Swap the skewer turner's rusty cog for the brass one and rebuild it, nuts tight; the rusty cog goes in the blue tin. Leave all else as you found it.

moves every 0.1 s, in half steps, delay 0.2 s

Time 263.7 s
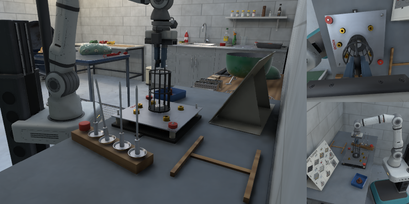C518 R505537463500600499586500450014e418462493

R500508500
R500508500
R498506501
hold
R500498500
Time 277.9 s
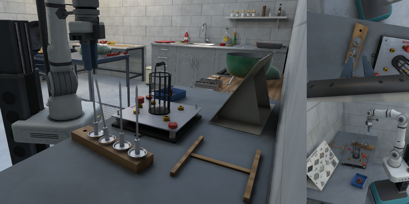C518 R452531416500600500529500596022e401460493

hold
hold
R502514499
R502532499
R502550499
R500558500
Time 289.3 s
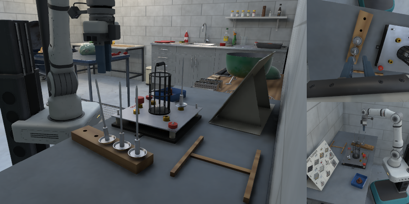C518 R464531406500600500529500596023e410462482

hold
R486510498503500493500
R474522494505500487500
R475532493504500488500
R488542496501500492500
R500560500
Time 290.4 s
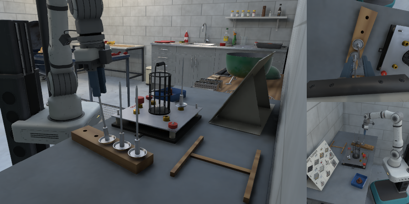C518 R460549405508600502529495596023e410462480

hold
R500498500500500500478
R500498500
hold
hold
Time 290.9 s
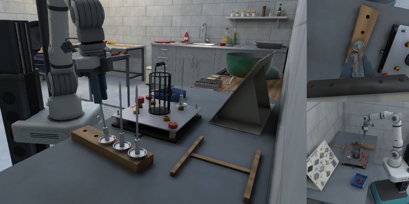C518 R461551405508600503529495596012e410462479

hold
hold
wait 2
R500488500
R500474500
R500456500
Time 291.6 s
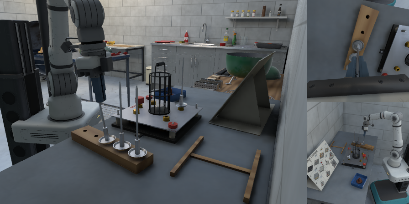C518 R461550405508600503529495596006e410462479

R500448503
R505440518
R510440539
R520444567500500503500
R525456588
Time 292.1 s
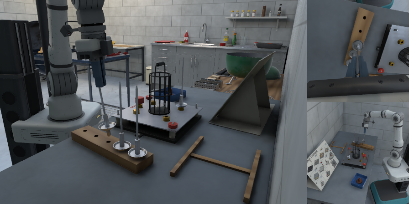C518 R462536411508600502529496596006e407461485

R531466600500500503500
R531472603
R532478605500500503500
R532482605
R533486606501500502500
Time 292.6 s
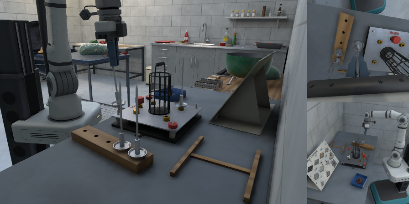C518 R469528434505600501529497596006e399459498

R530486606501500502500
R530486606
R533484606501500502500
R537484606501500502500
R542486602501500502500
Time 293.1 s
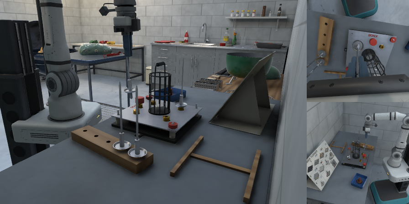C518 R479524464503600500530499596006e392459502

R551486594501500502500
R558486584501500502500
R565488562501500502500
R562492537
R548504516500500500500
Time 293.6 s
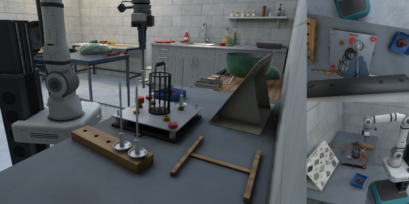C518 R491521484501600500529499596006e398459500

R529520504
R516544499500500500500
R509562499500500503500
R503558498
R502540499
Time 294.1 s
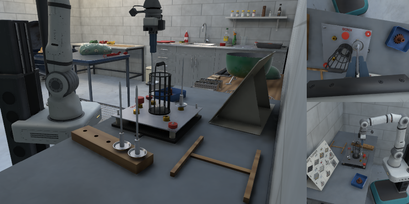C518 R499530486500600500530500596006e407460499

R499522498
R500512500
hold
hold
hold
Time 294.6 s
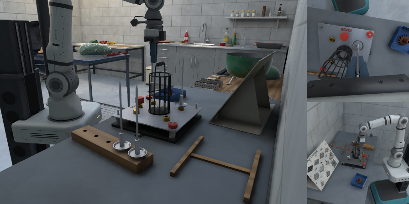C518 R499535486500600500530500596006e408460499

R500502500
R502506499
R502510499
R500510500
R500510500
R500510500
R500510500
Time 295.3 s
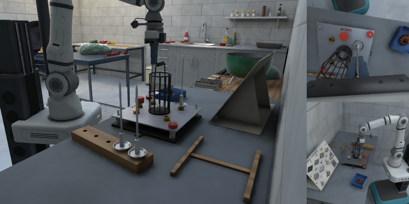C518 R499537485500600500529500596006e408460499

R500510500
R500512500500500500500
R500512500
R500510500
R500510500
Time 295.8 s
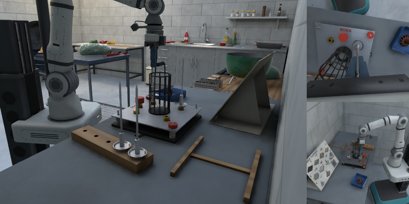C518 R499540485499600500529500596006e409460499

R500510500
R500510500
R500510500
R500512500
R500500500
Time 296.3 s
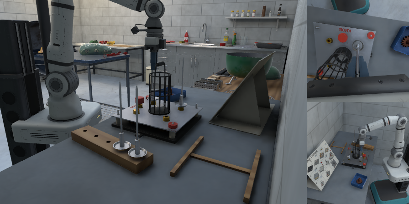C518 R499543485499600500529500596006e410460498

R500498500
hold
hold
hold
hold
R500500500500500500517
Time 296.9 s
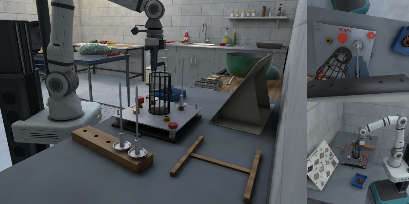C518 R499543485499600500529500596006e410460498

hold
hold
hold
hold
hold
hold
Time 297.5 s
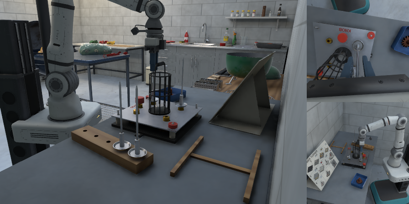C518 R499543485499600500529500596023e410460498

hold
R500484500
R500466500
R500446500
R500436500
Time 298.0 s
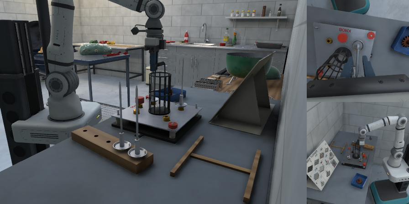C518 R499540485499600500529500596023e409460499

R500434500
R498442497
R496456483
R490470465
R482480437
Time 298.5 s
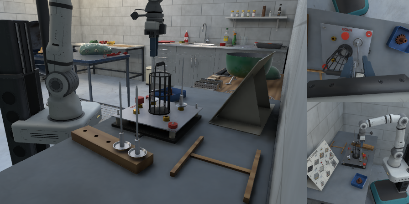C518 R499526485499600500529500596023e407460499

R477484411
R473490392
R471496381
R468500378
R468502378
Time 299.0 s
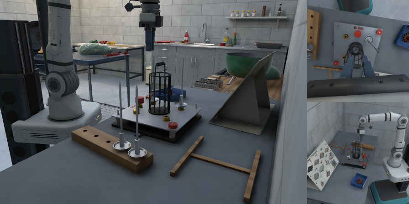C518 R493521461499600501530500596023e407460496

R468504378
R470504377
R469506375
R469508375
R468512378499500498500
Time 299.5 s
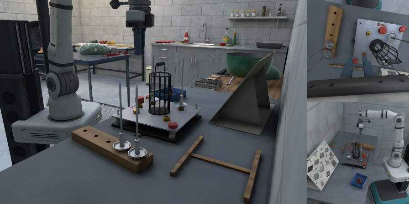C518 R485522433500600501530499596023e412461488

R471518381
R473522392
R477528408
R485528440
R493526469
